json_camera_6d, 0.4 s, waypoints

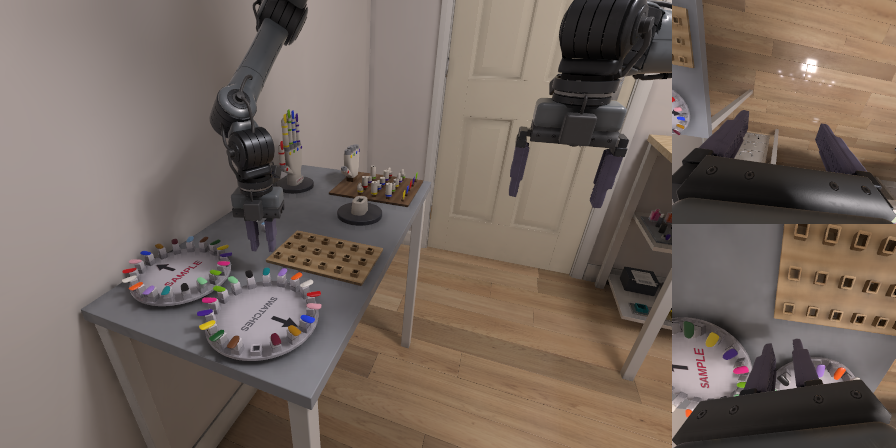R -154 42 788, 2 88 47, 100 2 -8, 26. L 312 -47 528, 2 88 47, 92 18 -36, 94. Base. Camera 477, -2 -88 -47
{"right": {"position": [-0.154, 0.042, 0.788], "rotation": [0.081, -0.469, 0.880, 0.997, 0.023, -0.080], "gripper": 0.026}, "left": {"position": [0.312, -0.047, 0.528], "rotation": [0.401, -0.438, 0.805, 0.916, 0.175, -0.361], "gripper": 0.094}, "base": [0.000, 0.000, 0.000]}

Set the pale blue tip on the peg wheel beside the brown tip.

{"right": {"position": [-0.184, -0.021, 0.921], "rotation": [0.412, -0.434, 0.801, 0.911, 0.179, -0.371], "gripper": 0.026}, "left": {"position": [0.312, -0.047, 0.528], "rotation": [0.401, -0.437, 0.805, 0.916, 0.174, -0.361], "gripper": 0.094}, "base": [0.000, 0.000, 0.000]}
